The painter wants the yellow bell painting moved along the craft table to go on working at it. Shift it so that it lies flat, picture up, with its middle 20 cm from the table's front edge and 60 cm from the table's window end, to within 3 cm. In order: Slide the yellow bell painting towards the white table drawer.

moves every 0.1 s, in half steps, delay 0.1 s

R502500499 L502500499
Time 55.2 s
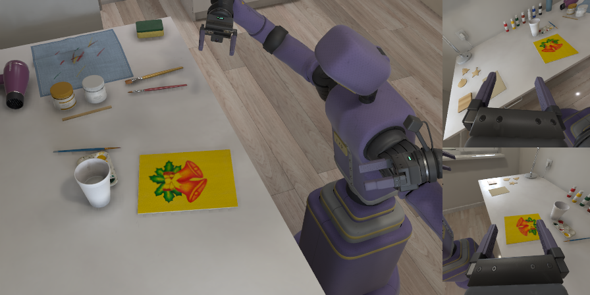C546 R500688514492523403401485505068e544715567 L572690412404529500512539591068e634724389

R500508492502504499500
R494522479505510496500 L502498501
R486538467510518491500
R480552456513524488500
R479556450513528488500
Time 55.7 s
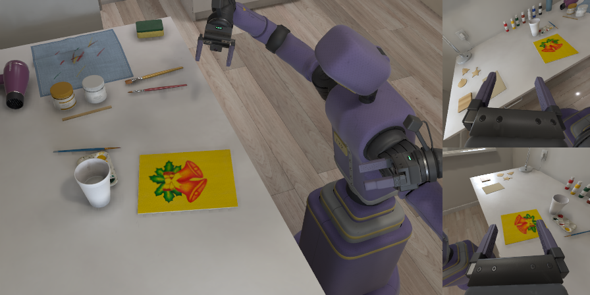C546 R497694509483529406402489514068e546715568 L572690412404529500512539591068e634723389

R479556452513528488500
R482556455515528487500
R483556457515528487500
R483554459515528487500
R487554462515528487500
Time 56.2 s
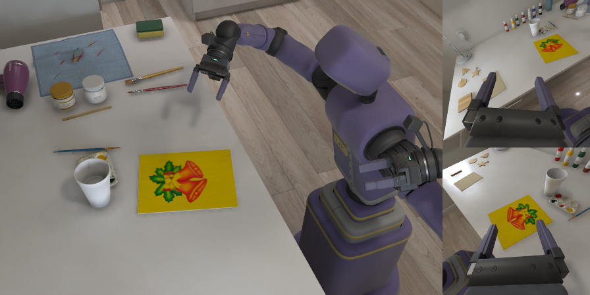C546 R491711495465545418408497538068e545716567 L572690412404529500512539591068e634723389

R489558464515528487500
R492560465513528488500
R495560468513528488500
R497562470515528487500
R500566471515528487500
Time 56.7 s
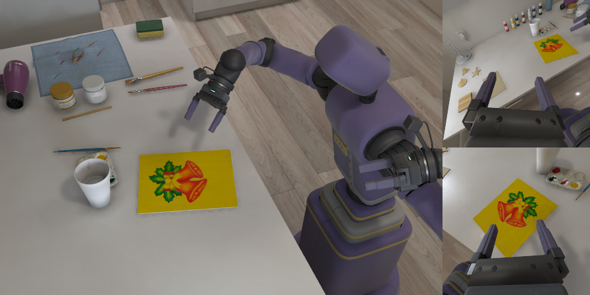C546 R488728485452561437421501561068e537721561 L572690412404529500512539591068e634723389

R502572472513530488500
R503572476513528488500
R504566480511522488500
R506554486510518491500
R505540490507514494500
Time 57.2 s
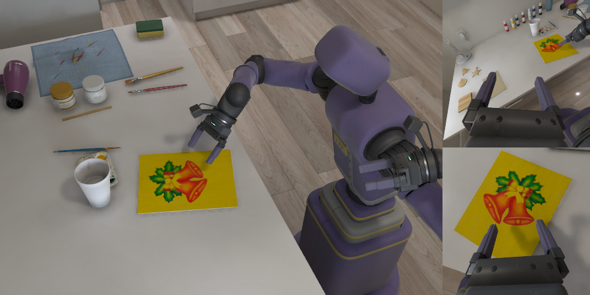C546 R488747478447573457438501578068e530729550 L572690412404529500512539591068e634723389

R505524494503508497500
hold
hold
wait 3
R503498503
hold
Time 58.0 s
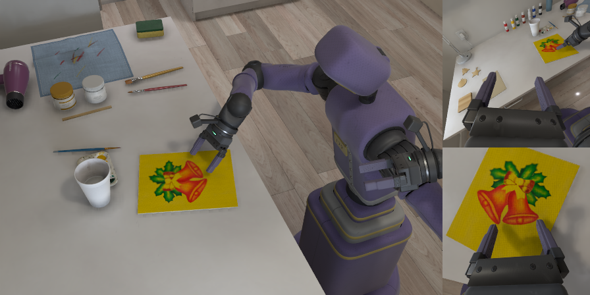C546 R489751477446575462442500582068e529731547 L572690412404529500512539591068e634723389

hold
R501500502
R502510501
R504522501
R502524501
R502522501
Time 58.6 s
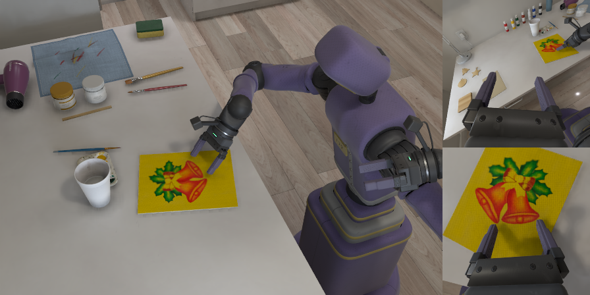C546 R489754477446575462442500582068e530732547 L572690412404529500512539591068e634723389

R504512493500498500500
R507508481501496498500
R512508463501494498500 L500500500
R516508449500492500500
R518508436500490500500e481510451
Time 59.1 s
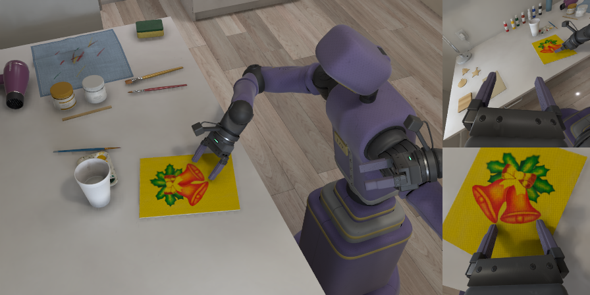C546 R491756473447575461440500580068e529734544 L572690412404529500512539591068e634724389

R520508429500488500500
R522508427500486500500
R523508424498486501500
R523508424498488501500
R524508426498488501500
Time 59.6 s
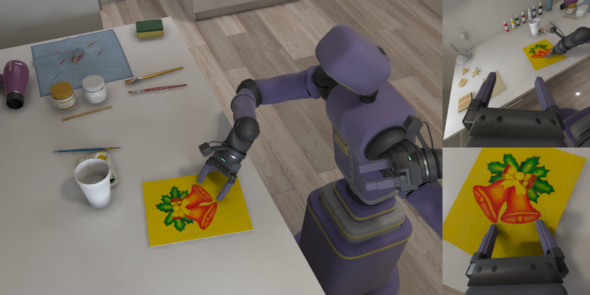C546 R496756455450574455433500574068e524737529 L572690412404529500512539591068e634724389

R524508426498486501500
R522508427499486502500
R520508435498488501500
R517508445498490501500
R513508459500492500500
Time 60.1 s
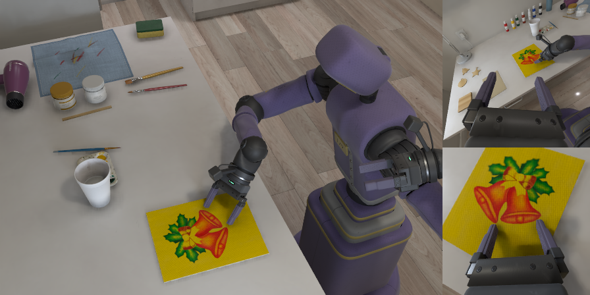C546 R501756436454572448425500566068e524738514 L572690412404529500512539591068e634724389

R511508474500494500500
R507508488
hold
R503508497
hold
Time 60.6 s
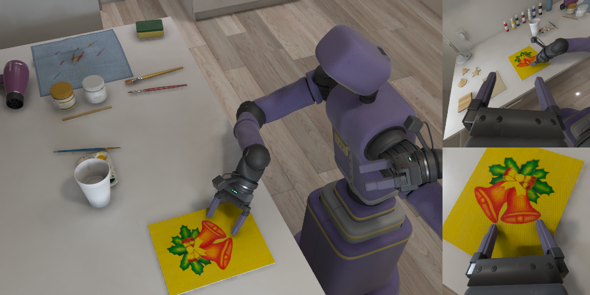C546 R503756429455571445423500563068e524738509 L572690412404529500512539591068e634724389

hold
R502492499
R503472503
R505442515
R509422531
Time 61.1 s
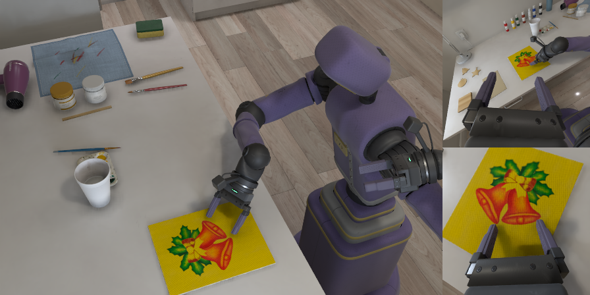C546 R503753429456571446422500563068e524736508 L572690411404529500512539591068e634724389

R513420544
R514426552
R512440553
R513456548
R512470540
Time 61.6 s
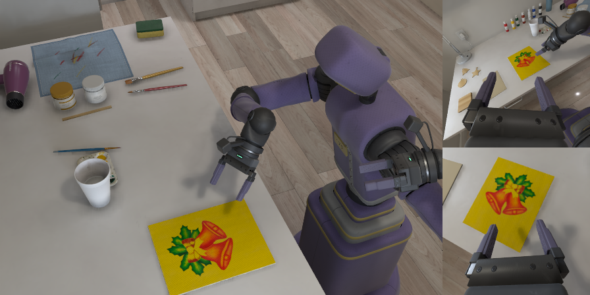C546 R505734440456571446423500563068e520727514 L572690412404529500512539591068e634723389

R509480529
R503490516
R502496506
hold
hold
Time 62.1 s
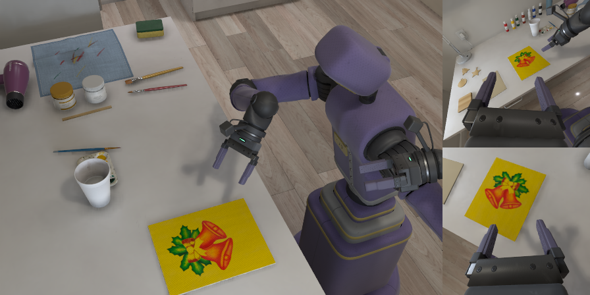C546 R507729446456571446422500563068e520725518 L572690412404529500512539591068e634723389

hold
hold
hold
hold
hold
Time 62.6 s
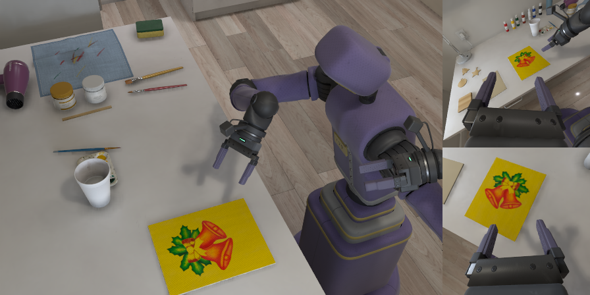C546 R507729446456571446422500563068e520725518 L572690412404529500512539591068e634723389

hold
hold
hold
hold
hold
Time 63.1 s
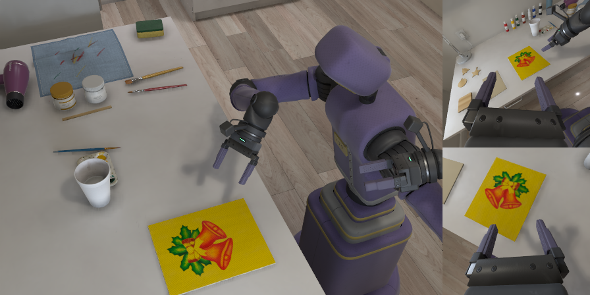C546 R507729446456571446422500563068e520725518 L572690412404529500512539591068e634723389

done
